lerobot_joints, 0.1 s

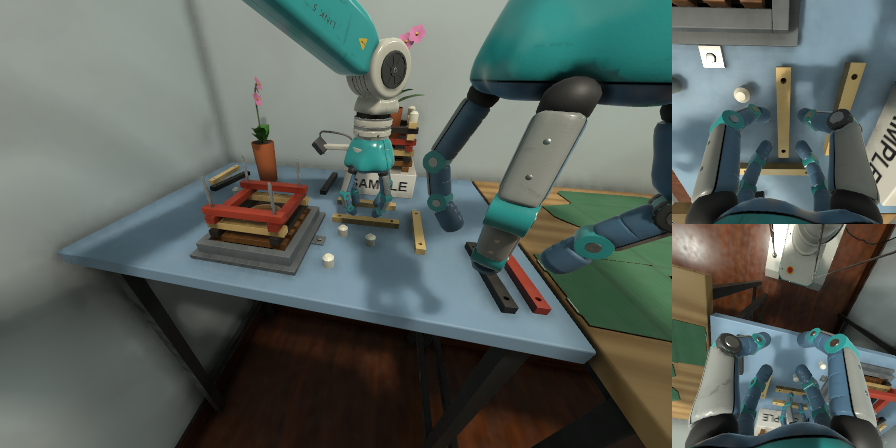R joints 110 38 -94 125 101 -66 44, 301 -59 164, 1 0 -100, 50 86 1, 44, tips 0 -28 123, 28 0 123, 0 29 123, -28 0 123. L joints 98 13 -115 53 -57 61 94, 550 46 42, 1 1 -100, 69 72 1, 44, tips 0 29 123, 29 0 123, 0 -29 123, -28 0 123. Torso joints 433. Base. Head 12 33. Camera 164 19 246, 82 18 -54, 22 -98 0
{"right_j1.pos": 110.0, "right_j2.pos": 38.0, "right_j3.pos": -93.8, "right_j4.pos": 124.6, "right_j5.pos": 101.2, "right_j6.pos": -65.8, "right_j7.pos": 44.3, "right_grip.pos": 35, "right_thumb_x.pos": 0.0, "right_thumb_y.pos": -28.3, "right_thumb_z.pos": 123.3, "right_index_x.pos": 28.2, "right_index_y.pos": 0.0, "right_index_z.pos": 122.7, "right_middle_x.pos": 0.0, "right_middle_y.pos": 28.6, "right_middle_z.pos": 123.1, "right_ring_x.pos": -28.3, "right_ring_y.pos": 0.0, "right_ring_z.pos": 123.0, "left_j1.pos": 98.2, "left_j2.pos": 13.5, "left_j3.pos": -114.8, "left_j4.pos": 52.7, "left_j5.pos": -57.4, "left_j6.pos": 61.2, "left_j7.pos": 94.2, "left_grip.pos": 35, "left_thumb_x.pos": 0.0, "left_thumb_y.pos": 28.6, "left_thumb_z.pos": 122.9, "left_index_x.pos": 28.6, "left_index_y.pos": 0.0, "left_index_z.pos": 123.3, "left_middle_x.pos": 0.0, "left_middle_y.pos": -28.6, "left_middle_z.pos": 123.5, "left_ring_x.pos": -28.5, "left_ring_y.pos": 0.0, "left_ring_z.pos": 123.4, "t1.pos": 433.4, "forward.pos": 0.0, "left.pos": 0.0, "turn_left.pos": 0.0, "pan.pos": 12.5, "tilt.pos": 32.9}

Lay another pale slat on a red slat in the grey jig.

{"right_j1.pos": 110.0, "right_j2.pos": 37.9, "right_j3.pos": -93.8, "right_j4.pos": 124.5, "right_j5.pos": 101.2, "right_j6.pos": -65.8, "right_j7.pos": 44.3, "right_grip.pos": 35, "right_thumb_x.pos": 0.0, "right_thumb_y.pos": -28.3, "right_thumb_z.pos": 123.3, "right_index_x.pos": 28.8, "right_index_y.pos": 0.0, "right_index_z.pos": 122.7, "right_middle_x.pos": 0.0, "right_middle_y.pos": 28.9, "right_middle_z.pos": 123.2, "right_ring_x.pos": -28.6, "right_ring_y.pos": 0.0, "right_ring_z.pos": 123.1, "left_j1.pos": 97.5, "left_j2.pos": 13.0, "left_j3.pos": -115.0, "left_j4.pos": 52.1, "left_j5.pos": -57.6, "left_j6.pos": 60.9, "left_j7.pos": 94.0, "left_grip.pos": 35, "left_thumb_x.pos": 0.0, "left_thumb_y.pos": 28.0, "left_thumb_z.pos": 123.1, "left_index_x.pos": 28.3, "left_index_y.pos": 0.0, "left_index_z.pos": 122.9, "left_middle_x.pos": 0.0, "left_middle_y.pos": -28.5, "left_middle_z.pos": 123.5, "left_ring_x.pos": -28.7, "left_ring_y.pos": 0.0, "left_ring_z.pos": 123.4, "t1.pos": 433.4, "forward.pos": 0.0, "left.pos": 0.0, "turn_left.pos": 0.0, "pan.pos": 12.4, "tilt.pos": 32.9}
